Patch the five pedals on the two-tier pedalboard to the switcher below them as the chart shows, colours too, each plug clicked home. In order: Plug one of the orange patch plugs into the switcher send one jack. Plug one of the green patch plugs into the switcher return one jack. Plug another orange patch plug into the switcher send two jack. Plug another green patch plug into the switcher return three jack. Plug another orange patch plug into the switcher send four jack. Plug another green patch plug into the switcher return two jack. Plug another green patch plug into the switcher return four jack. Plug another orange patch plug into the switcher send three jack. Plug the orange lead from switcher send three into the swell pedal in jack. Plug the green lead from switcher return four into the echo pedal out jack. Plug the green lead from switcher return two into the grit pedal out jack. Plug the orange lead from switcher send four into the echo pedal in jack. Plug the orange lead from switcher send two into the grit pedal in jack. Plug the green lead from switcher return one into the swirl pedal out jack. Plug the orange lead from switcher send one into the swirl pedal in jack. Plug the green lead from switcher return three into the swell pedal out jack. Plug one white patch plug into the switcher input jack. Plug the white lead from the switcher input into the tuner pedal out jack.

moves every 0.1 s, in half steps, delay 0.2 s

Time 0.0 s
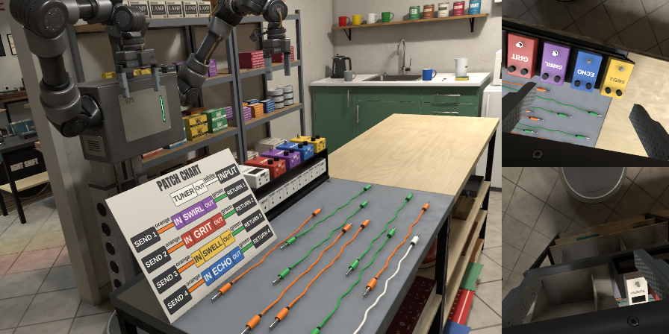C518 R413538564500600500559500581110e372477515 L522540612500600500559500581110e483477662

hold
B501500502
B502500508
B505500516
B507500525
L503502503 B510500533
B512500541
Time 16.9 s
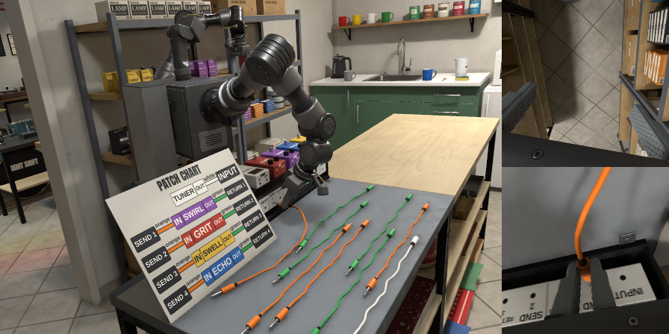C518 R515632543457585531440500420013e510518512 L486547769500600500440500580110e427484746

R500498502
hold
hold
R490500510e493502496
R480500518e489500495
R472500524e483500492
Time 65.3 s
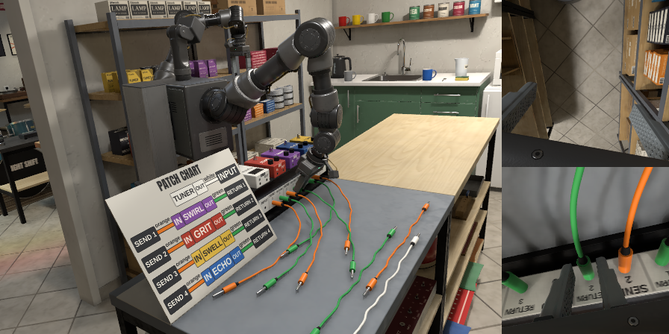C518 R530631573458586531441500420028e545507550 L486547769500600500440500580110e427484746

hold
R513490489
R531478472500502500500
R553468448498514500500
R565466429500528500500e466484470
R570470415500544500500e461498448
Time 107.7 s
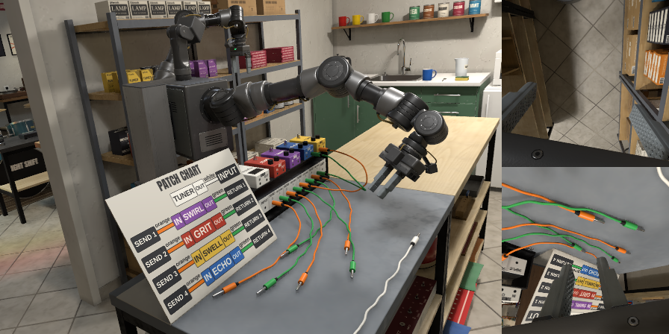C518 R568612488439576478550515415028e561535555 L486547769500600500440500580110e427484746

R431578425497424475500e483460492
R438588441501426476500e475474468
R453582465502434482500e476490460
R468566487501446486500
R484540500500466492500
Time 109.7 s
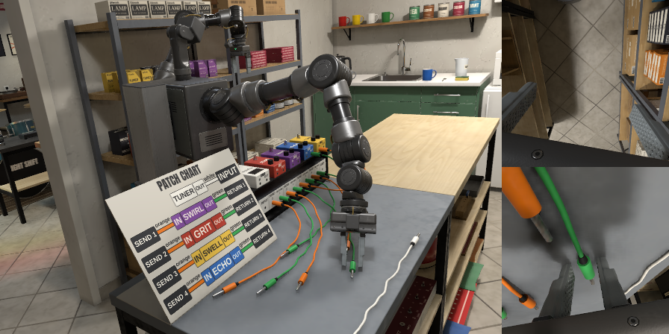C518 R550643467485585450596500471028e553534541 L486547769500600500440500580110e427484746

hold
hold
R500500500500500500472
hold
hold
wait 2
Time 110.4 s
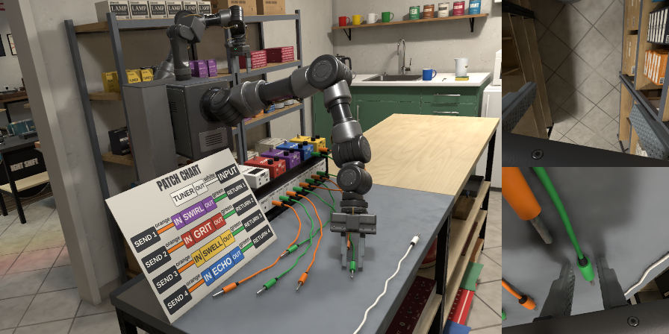C518 R550643467485585450596500471014e553534541 L486547769500600500440500580110e427484746

hold
R500496500
R501482504
R499462512500502500500
R498438526502512500500
R496420538504528499500
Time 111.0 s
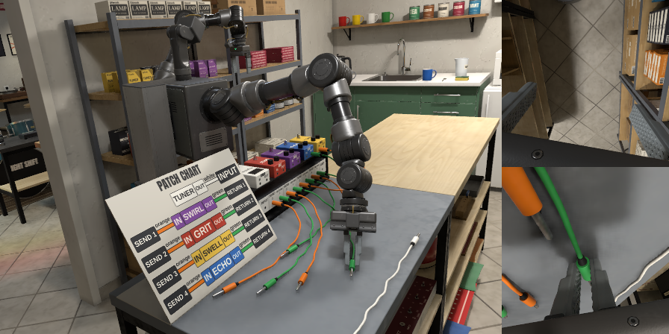C518 R550640468485585450596500471013e553531543 L486547768500600500440500580110e427484746

R495412550507542497500
R493416558511552496500
R495422569513558495500
R496428573514558491500
R496434581515558489500
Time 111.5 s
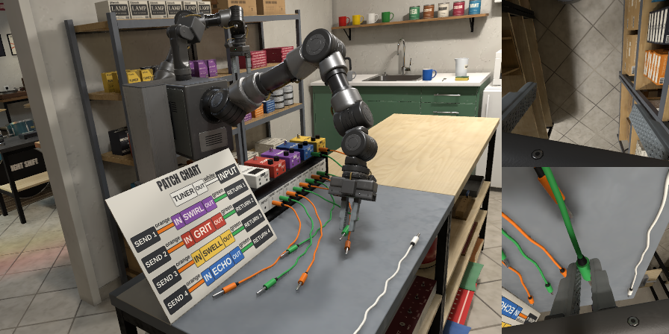C518 R549618483470589466576501435013e549513551 L486547769500600500440500580110e427484746

R497440587513558489500
R495448593510558490500
R494456597508558494500
R492464601505560495500
R490472600502560498500
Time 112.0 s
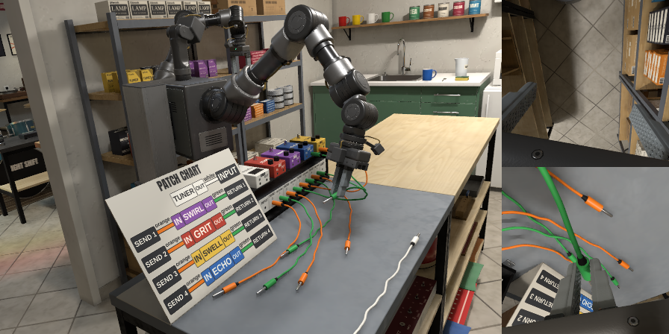C518 R547605503468594488540502408013e537496553 L486547769500600500440500580110e427484746

R485480601501560504500e468468513
R482488605500560508500e472476506
R479498604501560513500e463486475
R473506603502562517500e449500437
R465514599504562517500e444518411
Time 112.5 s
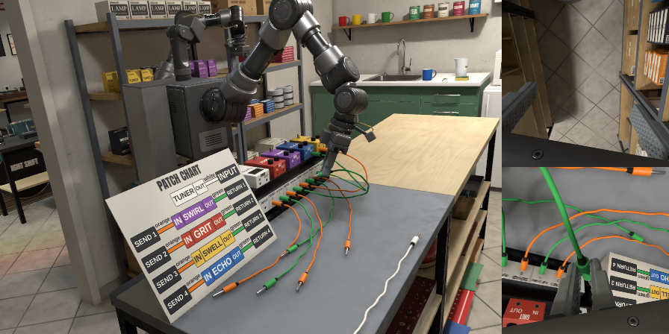C518 R543601529463593506488502401013e527488554 L486547769500600500440500580110e427484746

R462522594504558517500e452528413
R459530583507550516500e467532429
R457534572507540514500
R466528552506524510500
R474520531503510507500
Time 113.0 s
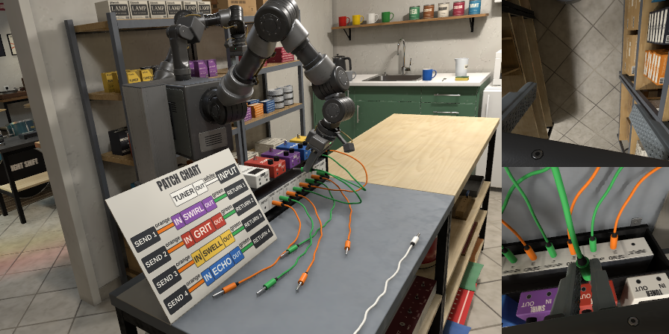C518 R532608553458586530442500418013e517494535 L486547769500600500440500580110e427484746

R485510511
hold
R500500500
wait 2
R495500505500500498500
R488498509
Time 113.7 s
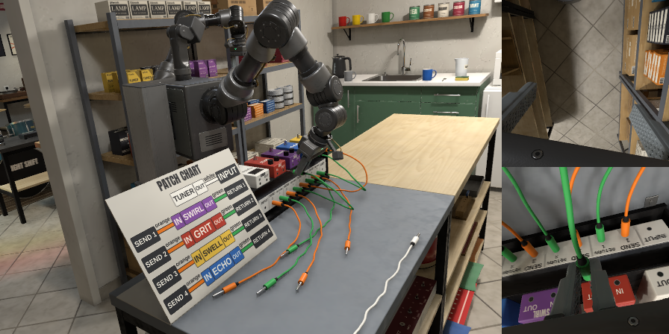C518 R529610555457585531440500420013e517496532 L486547769500600500440500580110e427484746

R485498513498500498500
R484498515
R480500518
R475500521
R470500524
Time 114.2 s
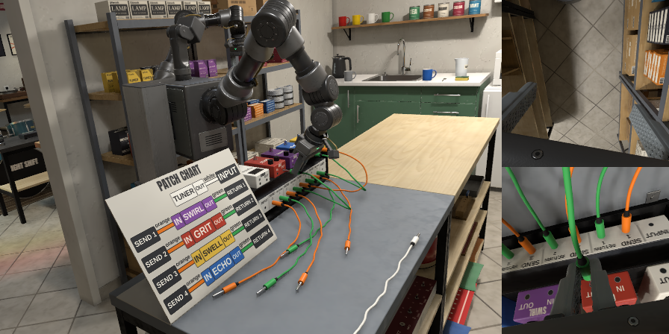C518 R525610558459586531441500420013e515495532 L486547769500600500440500580110e427484746

R465498527
R468498525
R470498526
R477498519
R487498511
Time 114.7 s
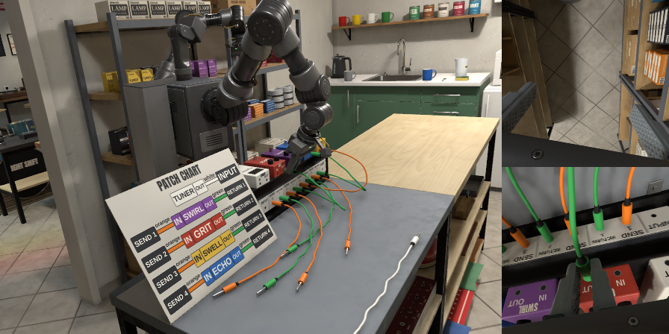C518 R521610561460587530440500420013e512493532 L487546768500600500440500580110e427484746

R492498506
R500498500
R502498500
hold
hold
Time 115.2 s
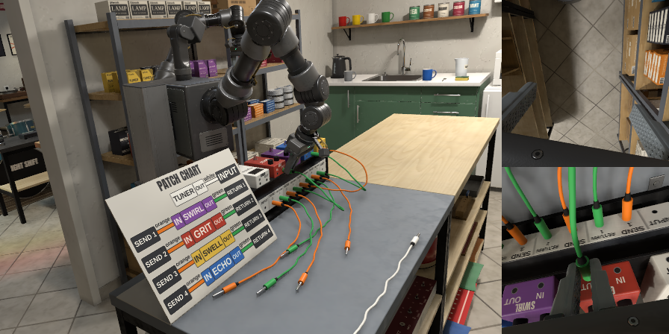C518 R521610561459586530441500420013e513494531 L486547769500600500440500580110e427484746

hold
hold
R502498500502500500515
hold
hold
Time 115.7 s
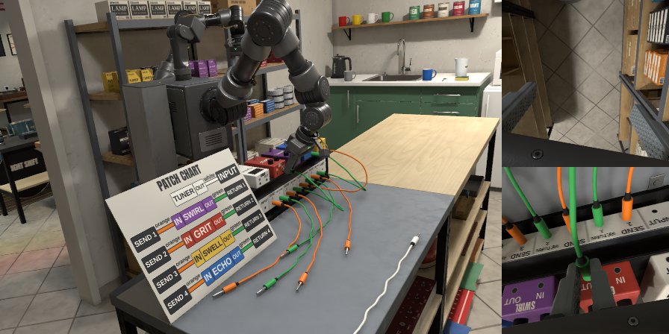C518 R521610561459586531441500420013e513494531 L486547769500600500440500580110e427484746

hold
hold
hold
R510492490
R523482479500498500500
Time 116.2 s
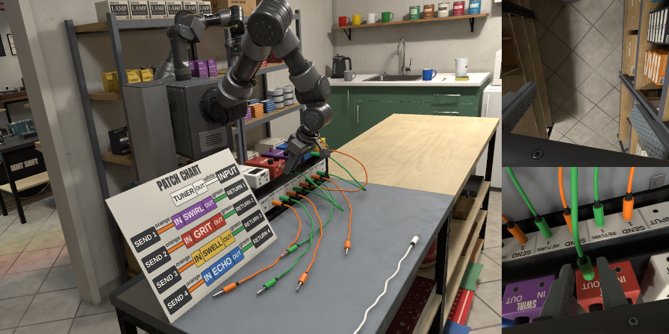C518 R521610561458585531441501420028e513494531 L486547769500600500440500580110e427484746

R545472457502490500500
R564468436505478503500e542494534
R583470412513468505500e577508548
R597476397519462508500
R601486390520462511500
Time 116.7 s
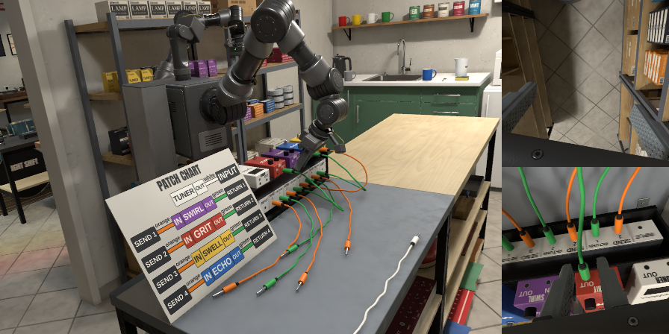C518 R534603549453583529452503413028e520493538 L485547769500600500440500580110e427484746

R597492391520464513500
R591500387520464513500
R587506386518462512500
R574514390514458511500
R561522393508452508500
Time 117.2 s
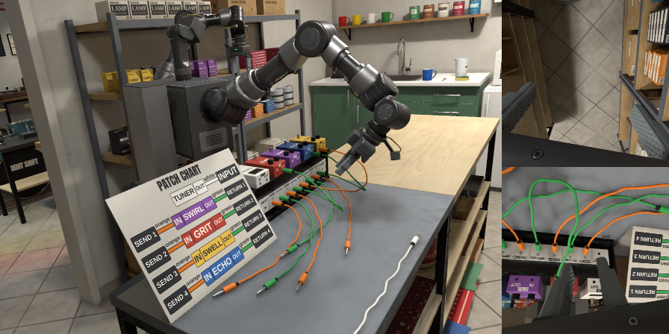C518 R559601522436573525481516403028e551515552 L486547769500600500440500580110e427484746

R541532403503446503500
R520540419499440496500
R500550438497436487500
R483558457495432476500
R467566474496428470500e506438565
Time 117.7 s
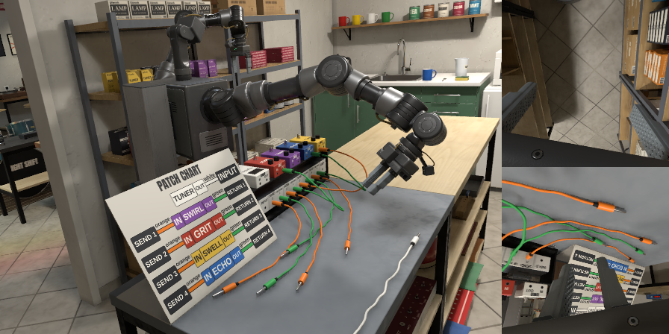C518 R569610499431572494527518406028e561535555 L486546768500600500440500580110e427484746

R457572490500424465500e493426550
R452576502504422466500e475424513
R455576510509422469500e462436477
R462566516510430476500e468460468
R470550516508444481500e481482477
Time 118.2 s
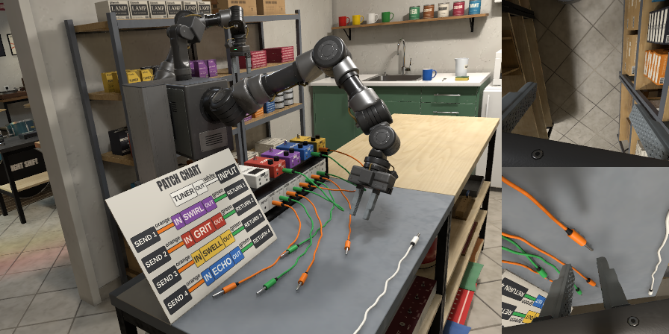C518 R560628496468587462582505443028e558519562 L486547769500600500440500580110e427484746

R485528511507464489500
R494512507503484497500
hold
R498500502500500500500
hold
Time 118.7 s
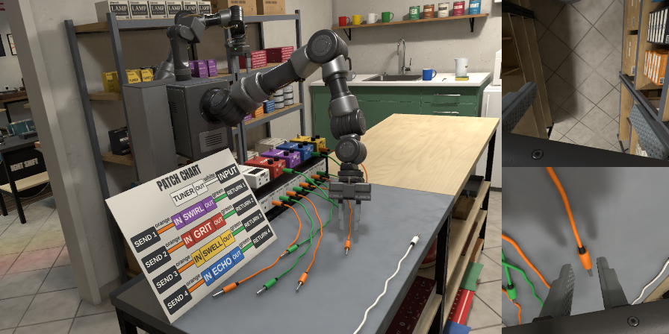C518 R556635499487590459595500468028e555517558 L486547769500600500440500580110e427484746

hold
R492520488500498500500
R487538477
R488542473502498500500
R494534480
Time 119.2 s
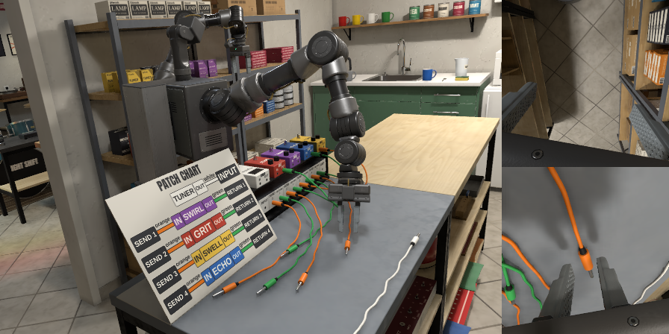C518 R554640496487590459595500469028e556520555 L486547769500600500440500580110e427484746

R496520489
R497508495
hold
hold
hold
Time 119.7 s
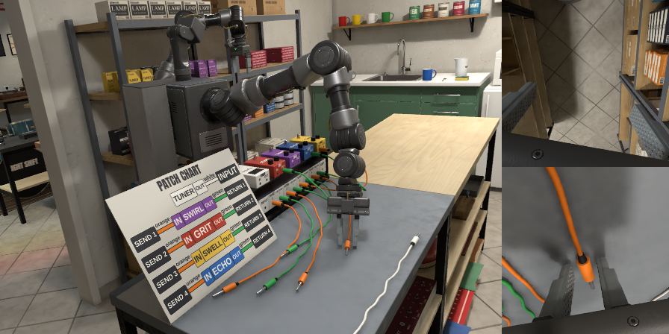C518 R553643493487591460595500470028e556525551 L486547769500600500440500580110e427484746

hold
R500500500500500500472
hold
hold
hold
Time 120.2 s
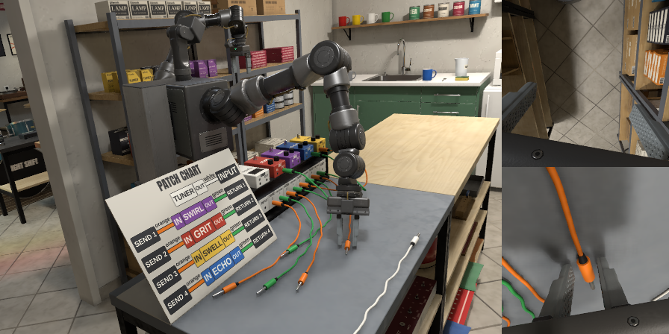C518 R553643493487591460595500470017e556525551 L486547769500600500440500580110e427484746

hold
hold
R508490500
R524472495
R553460500500506498500
R587456516503516497500
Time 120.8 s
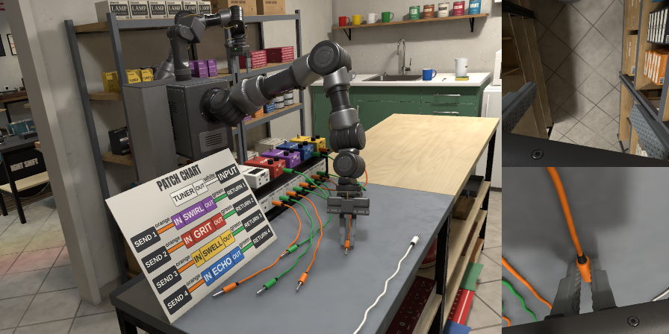C518 R554642493487591460595500470013e555523552 L486547769500600500440500580110e427484746

R611458535506526493500
R619462554507532487500
R614466567510534482500
R606464577511532478500
R593458589512530476500e495470521
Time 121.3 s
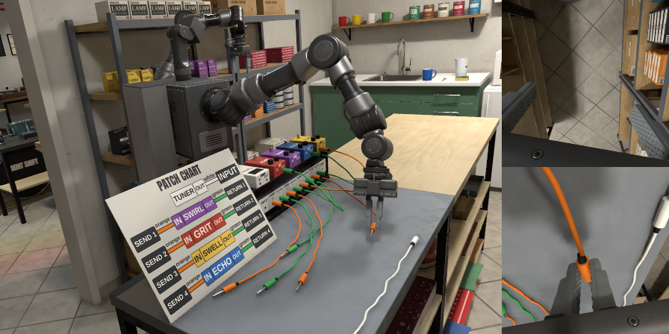C518 R581631504487594468586495449013e556519557 L486547769500600500440500580110e427484746

R582452601510528476500
R564448609507532477500
R542442614504536480500e479448530
R515440614503542488500e470450514
R488442616501550494500e466458494
